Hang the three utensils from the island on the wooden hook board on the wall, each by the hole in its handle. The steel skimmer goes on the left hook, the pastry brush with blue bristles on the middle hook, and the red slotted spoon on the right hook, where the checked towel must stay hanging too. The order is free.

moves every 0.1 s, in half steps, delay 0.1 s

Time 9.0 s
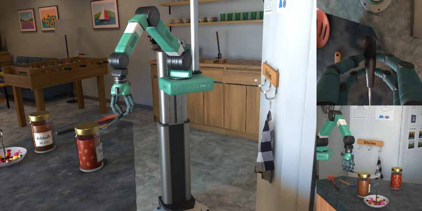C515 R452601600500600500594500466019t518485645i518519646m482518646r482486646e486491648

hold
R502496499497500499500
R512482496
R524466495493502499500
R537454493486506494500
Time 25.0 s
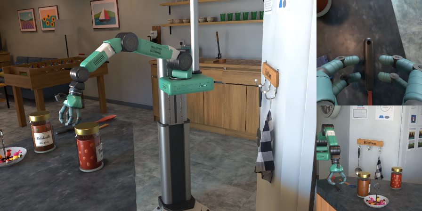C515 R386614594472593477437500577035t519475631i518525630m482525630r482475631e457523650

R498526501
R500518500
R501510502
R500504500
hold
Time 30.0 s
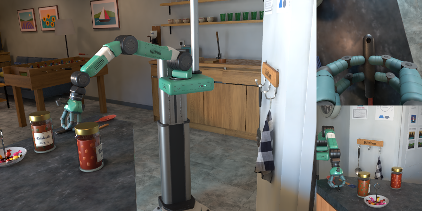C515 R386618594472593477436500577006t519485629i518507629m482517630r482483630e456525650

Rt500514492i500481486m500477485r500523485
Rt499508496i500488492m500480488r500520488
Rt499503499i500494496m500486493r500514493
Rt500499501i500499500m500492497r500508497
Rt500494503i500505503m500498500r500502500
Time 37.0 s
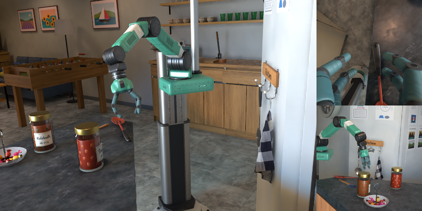C515 R462592562517597481403513479061t519457647i518533647m482534647r482466647e487504636

R488538504521494519500t500511500i500496500m500496500r500504500
R490536503519494520500i500499500
R492530502517496516500t500507499i500486497m500486497r500514497
R495522503512498512500t500505500i500499500m500499500r500501500
R496512502
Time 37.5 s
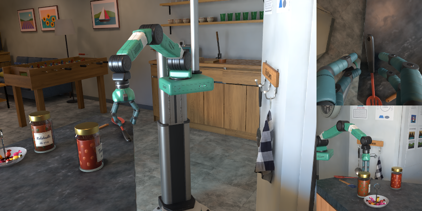C515 R459602564501600499403501475036t519470646i518522646m482522646r482478646e490514628

hold
hold
R499518498500496500500
R500536496500492500500
R500544496500492500500
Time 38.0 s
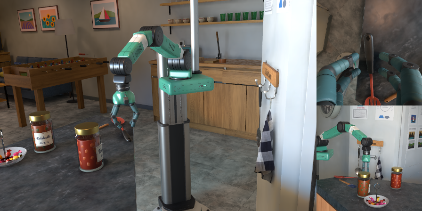C515 R458606564500600500404500472039t519472647i518528647m482528647r482472647e489517627

R501540497500494500500
R500534500500496500500
R500530500
R499524498
R499518498
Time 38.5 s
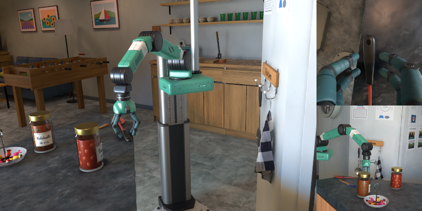C515 R459614563500600500405500469039t519472647i518528647m482528647r482472647e489521626

R500510500
hold
hold
R500500500t500506500i500495500m500495500r500505500
hold
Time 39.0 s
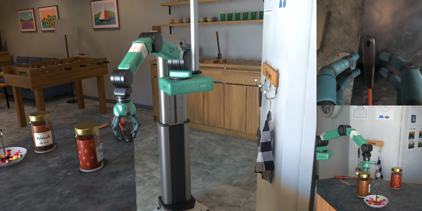C515 R458616563500600500405500469039t519472647i518528647m482528647r482472647e489522625

Rt500506500i500495500m500495500r500506500
Rt500506500i500495500m500495500r500506500
Rt500506500i500495500m500495500r500506500
Rt500506500i500495500m500495500r500506500
Rt500501500i500499500m500495500r500506500
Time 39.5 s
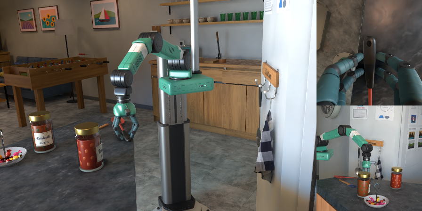C515 R458616563500600500405500469023t519482647i518521647m482519647r482482647e489522625

Rm500499500r500506500
Rt500507497i500491497m500492497r500508497
Rt500518492i500476490m500478490r500521490
Rt500527487i500463481m500465481r500533481
Rt500528486i500461478m500462478r500536478
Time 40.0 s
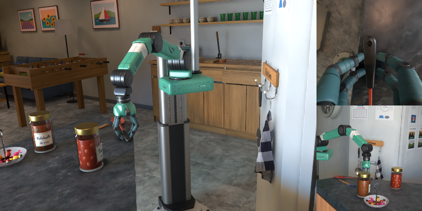C515 R458616563500600500405500469019t519485646i518520647m482518646r482485646e489522625

Ri500461478r500535479
R500492500
R500486500
R501476502t499526487
R503470501
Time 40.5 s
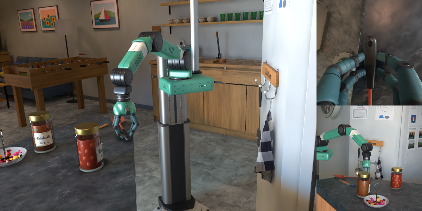C515 R459614563500600500405500469019t519485646i518520646m482518646r482486646e489521626

R506458499
R510452497
R513450498
R513456498
R511474499
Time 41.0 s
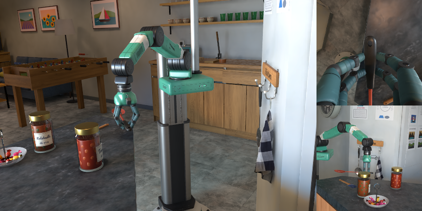C515 R461603563500600500405500470019t518485646i518520646m482518646r482486646e491516627

hold
hold
hold
R508488489498496501500
R516472479494494501500
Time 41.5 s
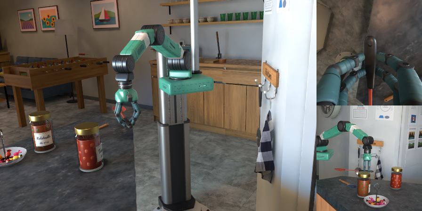C515 R462601563500600500405500469019t518485646i518520646m482518646r482486646e492514628

R528458466489490501500
R536448460487488500500
R548438454484484499500
R559432448481482498500
R566428449481480498500
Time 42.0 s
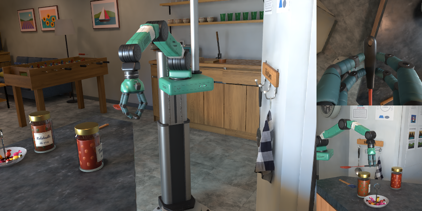C515 R473586551501599486410495458019t518485646i518520646m482518646r482486646e498508628

R574430450481478498500
R579436456480476496500
R585440460482474495500
R592448465484474495500
R597456470484472495500
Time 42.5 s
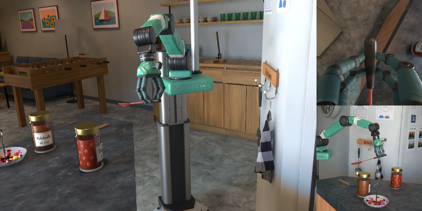C515 R494570539509595471421490440019t518485646i518520646m482518646r482486646e508501630

R602466476485472492500
R606476483488472493500
R611486490489472492500
R612494496492472493500
R610502506496474493500
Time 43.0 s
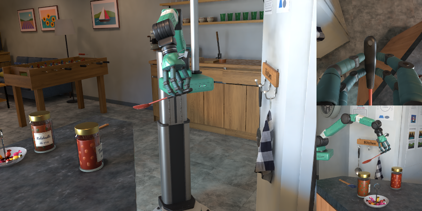C515 R523564535523591465437487423019t518485646i518520646m482518646r482486646e518497631

R609506513498476492500
R610510519499476494500
R607514527500478496500
R606518534502478495500
R605518540504478494500
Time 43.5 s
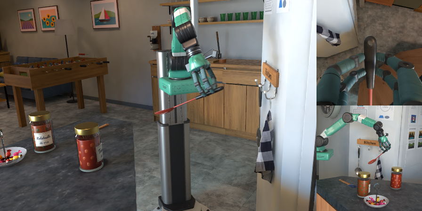C515 R552567541535589471454489412018t518485646i518520646m482518646r482486646e529494633

R601520546504478496500
R598522550505480497500t500525487r499534480
R595522556505480497500
R589520558507480496500
R582520562507482496500
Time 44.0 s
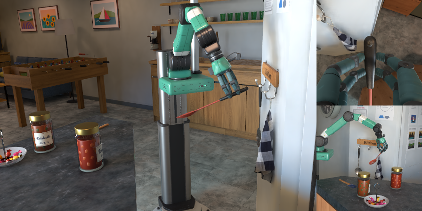C515 R575572553541589481469494405019t519485646i518519646m482518646r482486646e538491635

R571520558506484499500
R557516552506486499500
R544512543506488499500
R531508531504492500500
R522506522503494501500
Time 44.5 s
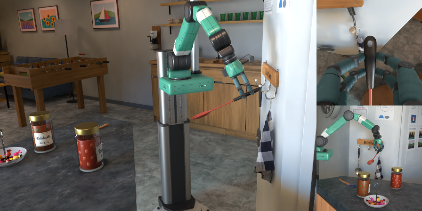C515 R591577568544589491482499402019t519485646i518519646m482518646r482486646e546489639

R511502513502496499500
hold
R499500498
hold
hold
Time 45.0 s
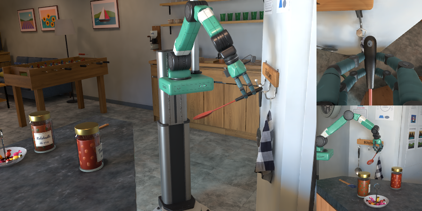C515 R593577569545589493484500401019t519485646i518519646m482518646r482486646e547489640

R504498512500500504500
R509496522500500509500
R517494525501498511500
R521496521501498511500
R521500510i499460477m499462477r499534480
